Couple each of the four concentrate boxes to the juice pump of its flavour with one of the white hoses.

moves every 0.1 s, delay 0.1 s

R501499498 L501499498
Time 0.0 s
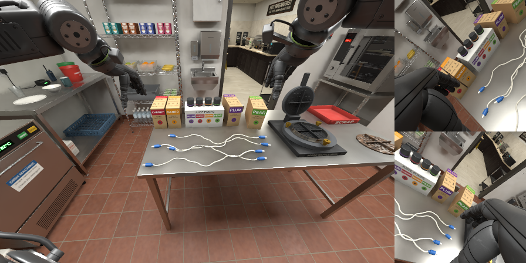C537 R554532344500600500525500597081t513490603i518589604m503590605r489590602l476588586e587496255 L451541350500600500475500403080t513510603i518411604m503410605r489410602l476412586e395510272

R501497498 L501497499
R501492498e500494501 L501492499e501493501
R500485499e500486501 L500485499e501485501
R500477499e499478501 L500477498e500477501
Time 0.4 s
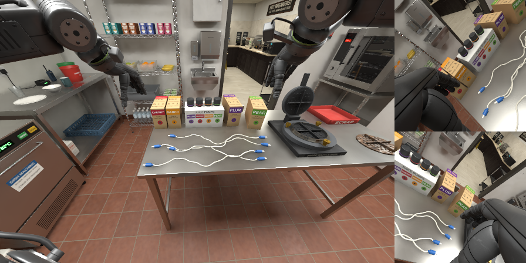C537 R554532343500600500525500597081t513490603i518589604m503590605r489590602l476588586e587497255 L451541350500600500475500403080t513510603i518411604m503410605r489410602l476412586e395510272

R500471498e499474501 L500470498e501473501
R501468498e499473501 L501467498e502471501
R501469498e499474501 L501469498e502471501
R501472499e500474501 L501472498e502472501
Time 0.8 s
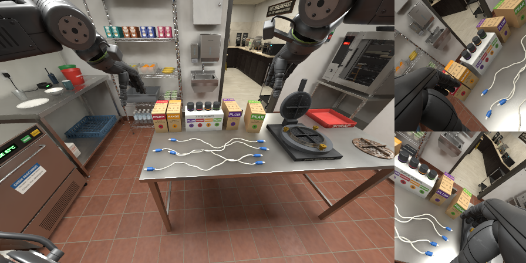C537 R554531343500600500525500597081t513490603i518589604m503590605r489590602l476588586e587497255 L451540350500600500475500403080t513510603i518411604m503410605r489410602l476412586e395511272

R501473499e500474501 L501473498e501473501
R501474499e500474501 L501473499e501473501
R501472498e500474501 L501472499e501473501
R501473498e500474501 L501473498e501473501
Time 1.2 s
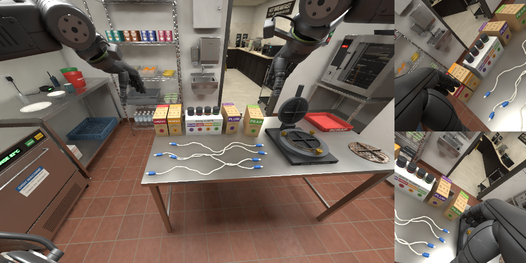C537 R554531344500600500525500597081t513490603i518589604m503590605r489590602l476588586e587497255 L451540350500600500475500403080t513510603i518411604m503410605r489410602l476412586e395510272

R501473498e500474501 L501473498e500473501
R501473498e500474501 L501473498e500473501
R501473498e500474501 L500473498e501473501
R500476499e500475501 L500476498e500474501
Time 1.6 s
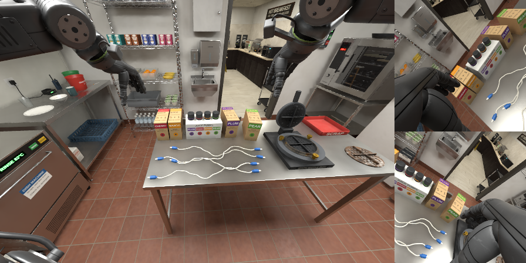C537 R554531343500600500525500597081t513490603i518589604m503590605r489590602l476588586e587497255 L451540350500600500475500403080t513510603i518411604m503410605r489410602l476412586e395510272

R500483499e501478501 L501482498e499478501
L501490499
R501496498
hold
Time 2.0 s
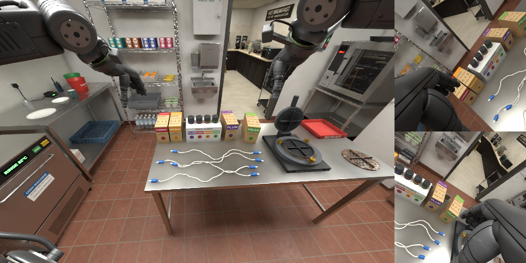C537 R554533344500600500525500597081t513490603i518589604m503590605r489590602l476588586e587497255 L451541350500600500475500403080t513510603i518411604m503410605r489410602l476412586e395510272

hold
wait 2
L499498498
L495499498501498500500
L487499498501495499500
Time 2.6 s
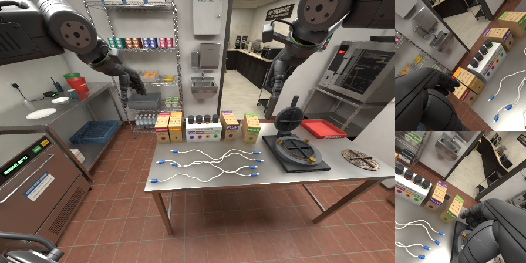C537 R554532343500600500525500597081t513490603i518589604m503590605r489590602l476588586e587496255 L451541350500600500475500403080t513510603i518411604m503410605r489410602l476412586e395510272

L477500497502492498500e489507488
L467502495503489496500e485511482
L459505494503486495500e481516478
L455509493503484494500e478523477
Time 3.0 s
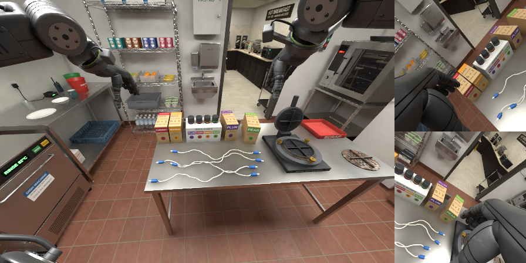C537 R554532343500600500525500597081t513490603i518589604m503590605r489590602l476588586e587496255 L444542350503600502483502402080t513510603i518411604m503410605r489410602l476412586e391512269

L455514492503483492500e477529478
L460521492503484490500e477535480
L468526493503485489500e478540484
L479530495502487488500e481544491
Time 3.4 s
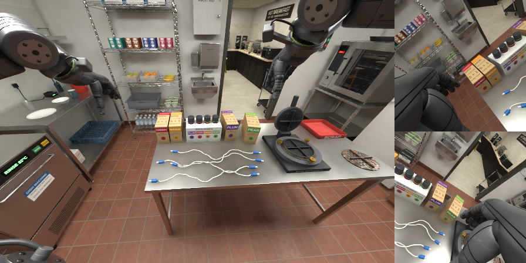C537 R554532343500600500525500597081t513490603i518589604m503590605r489590602l476588586e587496255 L429546348512599507502507400080t513510603i518411604m503410605r489410602l476412586e383522261

L492532497502490488500e485547499
L507532500502493489500e489547508
L521528503503496490500e493545516
L533523504503499491500e497541523
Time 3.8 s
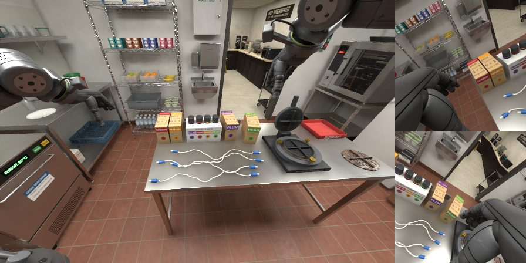C537 R554532344500600500525500597081t513490603i518589604m503590605r489590602l476588586e587497255 L425557348525596512516508402080t513510603i518411604m503410605r489410602l476412586e377538259

L542517505504502492500e501534528
L547511504505504494500e505526531
L549505503506505496500e508520532
L547500501506505498500e510514531
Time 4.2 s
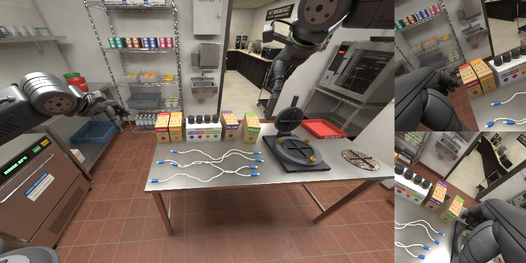C537 R554532344500600500525500597081t513490603i518589604m503590605r489590602l476588586e587496255 L437564350534593516516511402080t513510603i518411604m503410605r489410602l476412586e377550267

Re500499501 L543497499506505499500e510507528
L537496498506505499500e510503523
Re499502501 L530495497505504500500e508499518
L521496497504503500500e506498512
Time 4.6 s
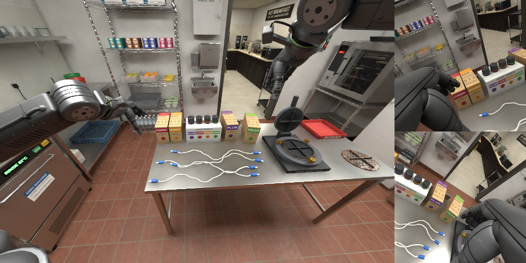C537 R554533343500600500525500597081t513490603i518589604m503590605r489590602l476588586e587496255 L452564351537591520511517402080t513510603i518411604m503410605r489410602l476412586e380554276

L513496497
hold
hold
hold
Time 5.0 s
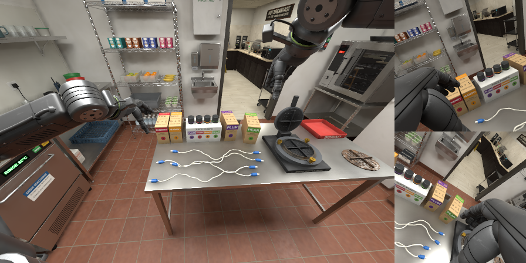C537 R554532343500600500525500597081t513490603i518589604m503590605r489590602l476588586e587496255 L458563350538590522508521403080t513510603i518411604m503410605r489410602l476412586e382553279

L501499499
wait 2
Rr500498500
Ri501500500m501500500r500479500l501492504
Ri502500500r501454487l503466504
Rm502500500r502450465l506447486
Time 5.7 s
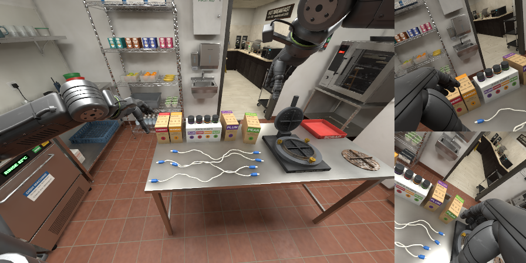C537 R554532343500600500525500597081t513490603i518589604m504590605r489577603l477583588e587496255 L458563350538590522508521403080t513510603i518411604m503410605r489410602l476412586e382553280

Rr502466454l505456465
Rr501489468l503478463
Rr501498486l500497478
Rr500500496l500500493
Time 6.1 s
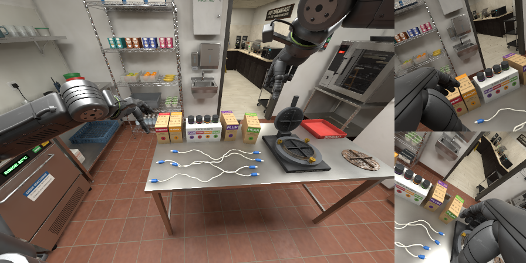C537 R554532343500600500525500597081t513490603i520589604m505590605r491534558l482532556e587496255 L458563350538590522508521403080t513510603i518411604m503410605r489410602l476412586e382553280

hold
Rl501500498 Lr500502500
Li501500500m501500500r500521501l501508504
Li502500500r501546487l503534504
Rl500500499 Lm502500500r502551465l506553486
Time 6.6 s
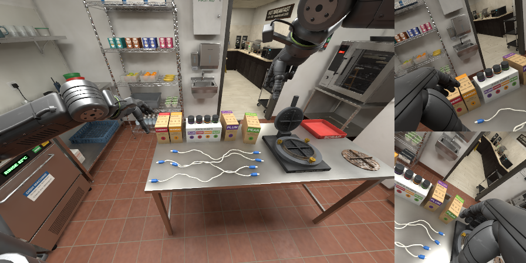C537 R554532343500600500525500597081t513489603i520589604m505590605r492534556l482532552e587496255 L458563350538590522508521403080t513510603i518411604m504410605r489415603l477413587e382553280

Rl500500499 Lr502534454l505545465
Lr501512467l503522463
Lr501502488l500504477
Lr500500498l500500493
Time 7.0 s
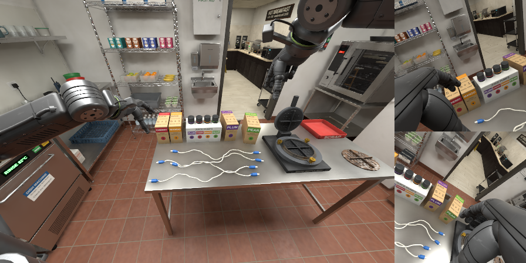C537 R554532343500600500525500597081t513489603i520589604m505590605r492534556l482533551e587496255 L458563350538590522508521403080t513510603i520411604m505410605r491466560l482468560e382553280

R501502498t500503501i500494501m500497500 Lt500497501i500506501m500503500r500500498l500499496
R500513499501501501500t500509501i500488501m500491500 Lt500491501i500512501m500509500
R499526499501502503500t500512501i500486501m500488500 Lt500489501i500514501m500512500
R498538500501502504500t500512500i500488500m500488500 Lt500488500i500512500m500512500r500500499
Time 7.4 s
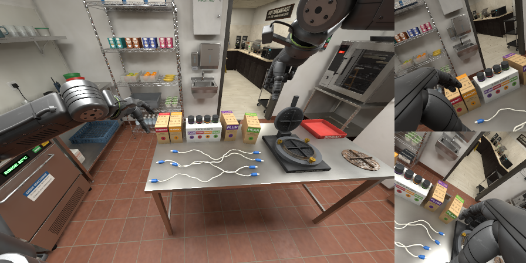C537 R554534343500600500525500597080t513493604i520583605m505586605r492534556l482533551e587497255 L458563350538590522508521403079t513507604i520417605m505414605r492466557l482467551e382553280

R498545500502502504500t500511500i500489500m500488500e515516509 Lt500489500i500511500m500512500
R497553501502503505500t500512500i500489500m500488500 Lt500488500i500511500m500512500
R496558501503503506500t500513500i500494500m500488500 Lt500487500i500506500m500512500
R496562500502503506500t500505500i500495500m500495500e513522516 Lt500495500i500505500m500505500
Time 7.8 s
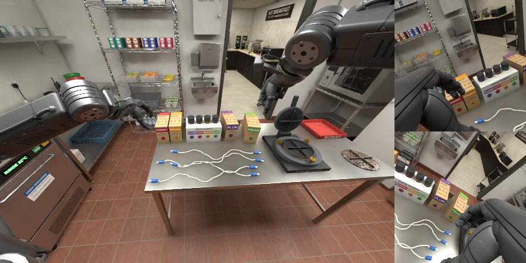C537 R553548344496600502528500596049t513507605i520568606m505571605r492534556l482533551e592501258 L458563351538590522508521403049t513493605i520432606m505429605r492467556l482467550e382553280

R495564500502503506500t500504500i500497500m500495500e513526518 Lt500496500i500503500m500505500
R495565500502504506500t500499500i500499500m500499500e511529521 Lt500501500i500501500m500501500
R495565501503504507500t500506499i500497499m500496499r500500499l500500499e513535522 Lt500495499i500502499m500503499r500500499
R496565501503504507500t500502500i500499500m500499500e511536522 Lt500498500i500501500m500501500r500499500
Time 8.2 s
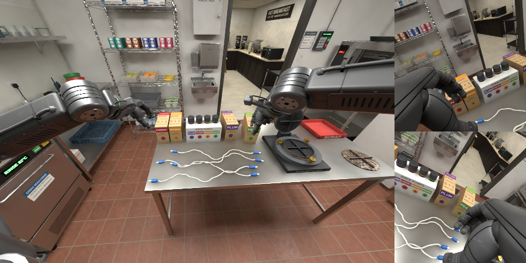C537 R551570345489599504532499595036t513514605i520563606m505563605r492534556l482533551e596509263 L458563350538590522508521403036t513486605i520437606m505437605r492467556l482467550e382553280

R496565500503504506500t500505499i500497499m500497499e509538522 Lt500496500i500503500m500502500
R495565500503503506500t501510498i500495499m500495499r500500498l500500498e510545522 Lt500490498i500506499m500505499r500500498l501500498
R495565500503503506500t500499500i500501500m500500501r500500501l500500501 Lt500499500i501500500m500501500r500501500l501500500
R495565501503504506500m500502501r500500501l500500501 Lt500502500i500498500m500499500
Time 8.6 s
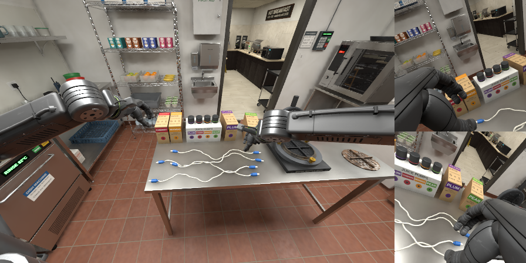C537 R549592346482598508537499593028t513520604i520559605m505560604r492534555l482533549e599522271 L458563350538590522508521403029t513481604i520440605m505439605r492466555l482467550e382553279

R496565501503504506500t499494501 Lr500500501l500500501
R495565501503504506500e499548517
R495565500503504507500e497549515
R495565500502504507500e495549513
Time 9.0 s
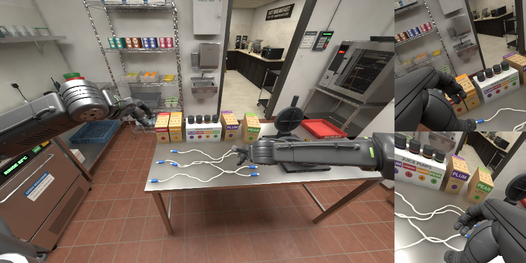C537 R547615347476596512541499591033t513517604i520562605m505562605r492534555l482533550e601538277 L458563350538590522508521403032t513483604i520439605m505438605r492467555l482467550e382553279

R496563500502503506500
R496559501503503505500
R497554501503503505500
R497547501502503504500e491542503
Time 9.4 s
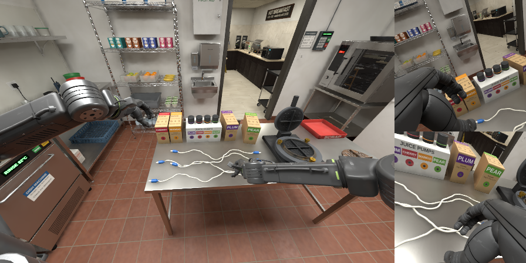C537 R545636348469594515544500590033t513517604i520562605m505562605r492534555l482533550e599555281 L458563350538590522508521403032t513483604i520438605m505438605r492466555l482467550e382553279

R498539500502503504500e491533502
R499524499
R500511499
hold
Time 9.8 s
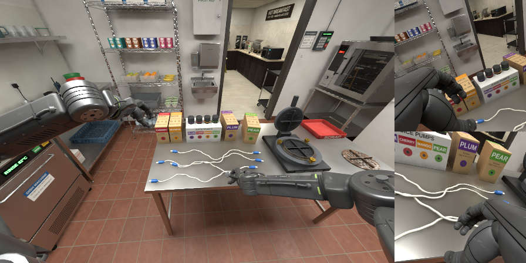C537 R543651348465592518547500588033t513517604i520562605m505562605r492534555l482533550e597567281 L458563350538590522508521403032t513483604i520438605m505438605r492466555l482467550e382553279

hold
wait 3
R501499498 L502499497
hold
L502498497
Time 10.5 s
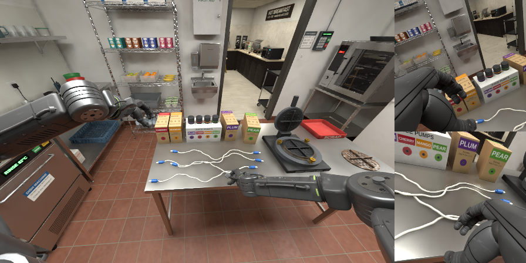C537 R543652348465592519547500588033t513517604i520562605m505562605r492534555l482533550e597568281 L458563350538590522508521403032t513483604i520438605m505438605r492466555l482467550e382553279

hold
hold
hold
B501500501
B506503505
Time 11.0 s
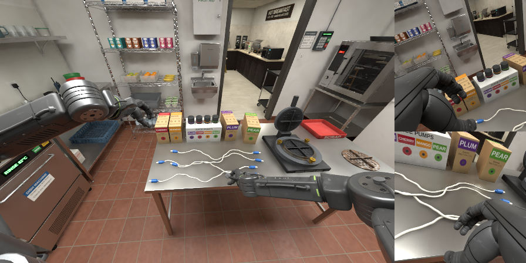C537 R544652348465592519547500588033t513517604i520562605m505562605r492534555l482533550e597568281 L458563350538590522508521403032t513483604i520438605m505438605r492466555l482467550e382553279

R501499499 B515509513
B525515521
B534520528
B542525535
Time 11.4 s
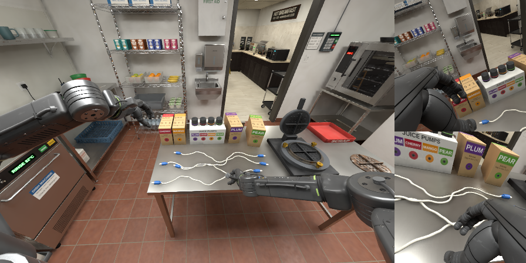C537 R543651349465592519547500588033t513517604i520562605m505562605r492534555l482533550e596568284 L458562351537590523508521403032t513483604i520438605m505438605r492466555l482467550e381553282

B547528540
B549530542
B550531542
B549530541
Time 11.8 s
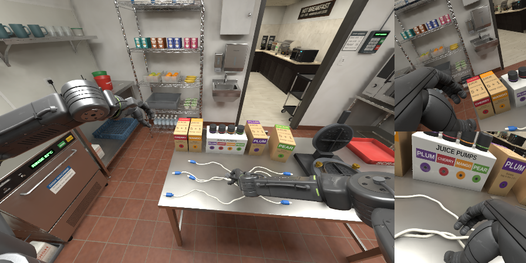C538 R544652348465592518547500588033t513517604i520562605m505562605r492534555l482533550e596568281 L458563350538590522508520402032t513483604i520438605m505438605r492466555l482467550e381553279

B545528539
B540524535
B533520529
B525515521
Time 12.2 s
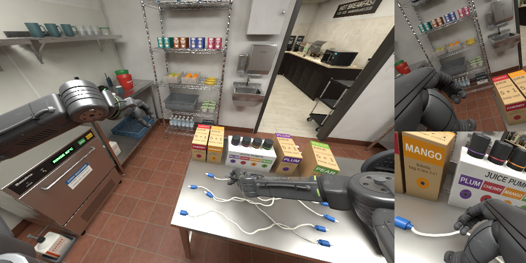C538 R544652347465592518547500588033t513517604i520562605m505562605r492534555l482533550e597568280 L458563349538590522508520402032t513483604i520438605m505438605r492466555l482467550e382553278

B515509513
B506503505
hold
hold
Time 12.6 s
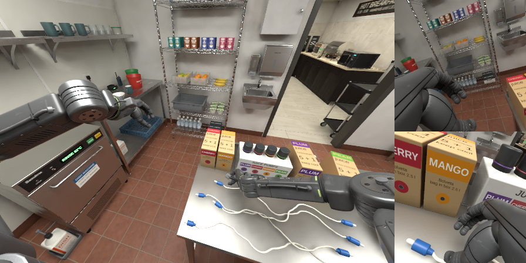C538 R544652347465592518547500588033t513517604i520562605m505562605r492534555l482533550e598568279 L458563349538590522508520402032t513483604i520438605m505438605r492466555l482467550e382552278

hold
hold
hold
hold
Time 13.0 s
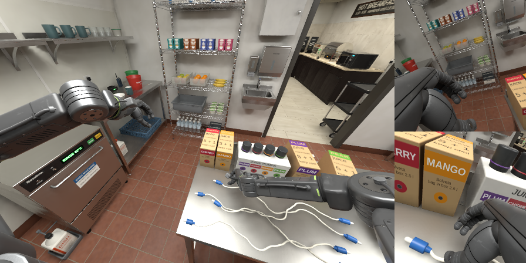C537 R544651348465592519547500588033t513517604i520562605m505562605r492534555l482533550e596568282 L458562350538590522508521403032t513483604i520438605m505438605r492466555l482467550e381553280

hold
hold
hold
hold
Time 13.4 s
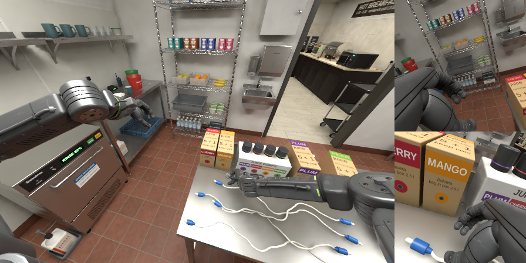C537 R544651348465592519547500588033t513517604i520562605m505562605r492534555l482533550e597568281 L458562350538590522508521403032t513483604i520438605m505438605r492466555l482467550e382553279

hold
R495507501
R489514503500499500500
R483521505500498500500
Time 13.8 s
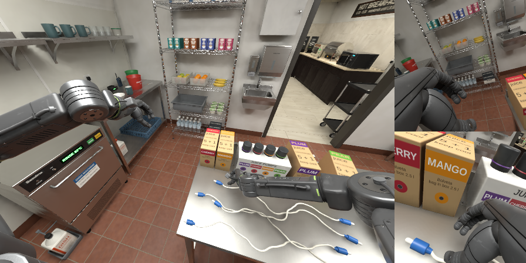C537 R543652348465592519547500588033t513517604i520562605m505562605r492534555l482533550e596568281 L458563350538590522508521403032t513483604i520438605m505438605r492466555l482467550e382553279

R481524506500498500500
R482524506
R485521505e479516507
R489517504
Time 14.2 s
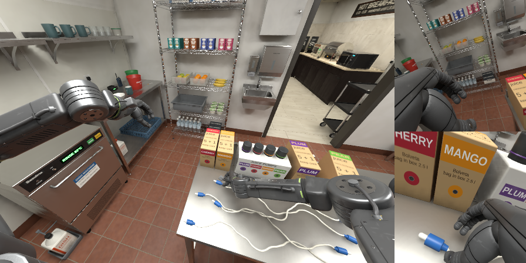C537 R537660351465592518546500589033t513517604i520562605m505562605r492534555l482533550e590575284 L458563350538590522508521403032t513483604i520438605m505438605r492466555l482467550e382553279

R492512503
R496507501
R498503500
hold
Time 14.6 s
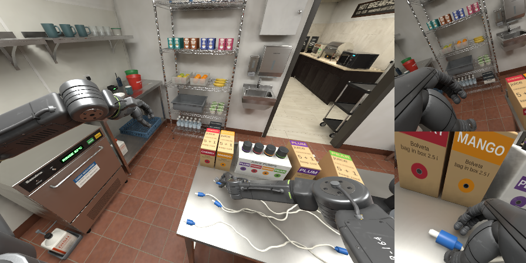C537 R534665352465592517545500589033t513517604i520562605m505562605r492534555l482533550e585579285 L458562350538590522508521403032t513483604i520438605m505438605r492466555l482467550e382553280

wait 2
R500500499
R500502499
R501504499
R501505498
